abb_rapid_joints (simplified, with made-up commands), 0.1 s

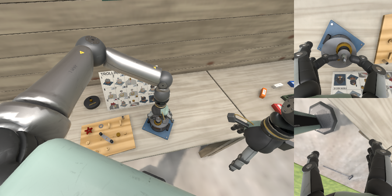R joints -40 129 53 144 -69 21 -169, 349 -236 1182, 0 1 -100, 97 -26 -1, 126, tips 0 -75 145, 23 74 147, 0 74 147, -23 74 147. L joints 92 21 -114 101 -65 -1 104, 473 76 976, -3 -2 -100, -42 91 -1, 25, tips 0 24 129, 23 -82 143, 0 -18 131, -23 -83 143. Torso joints 889. Base. Head 20 51. Camera 127 25 1609, 59 22 -78, 34 -94 0
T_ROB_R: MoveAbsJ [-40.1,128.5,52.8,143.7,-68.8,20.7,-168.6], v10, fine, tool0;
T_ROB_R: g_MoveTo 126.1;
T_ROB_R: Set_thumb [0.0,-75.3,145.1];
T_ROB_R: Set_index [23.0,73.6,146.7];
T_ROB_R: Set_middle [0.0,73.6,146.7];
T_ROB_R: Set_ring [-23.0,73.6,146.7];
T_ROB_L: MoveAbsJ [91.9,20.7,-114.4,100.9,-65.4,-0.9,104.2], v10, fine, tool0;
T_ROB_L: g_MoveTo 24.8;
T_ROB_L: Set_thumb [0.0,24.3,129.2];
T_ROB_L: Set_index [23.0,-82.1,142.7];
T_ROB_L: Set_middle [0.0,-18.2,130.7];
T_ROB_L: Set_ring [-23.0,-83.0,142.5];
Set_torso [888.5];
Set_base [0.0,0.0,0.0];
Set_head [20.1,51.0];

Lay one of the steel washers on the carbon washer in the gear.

T_ROB_L: MoveAbsJ [91.3,20.6,-114.6,100.5,-65.0,-1.4,104.0], v40, fine, tool0;
T_ROB_L: g_MoveTo 9.8;
T_ROB_L: Set_thumb [0.0,19.5,127.0];
T_ROB_L: Set_index [23.0,-82.0,142.8];
T_ROB_L: Set_middle [0.0,-12.9,128.5];
T_ROB_L: Set_ring [-23.0,-83.0,142.4];
Set_base [-0.1,-0.1,0.0];
Set_head [20.0,51.0];
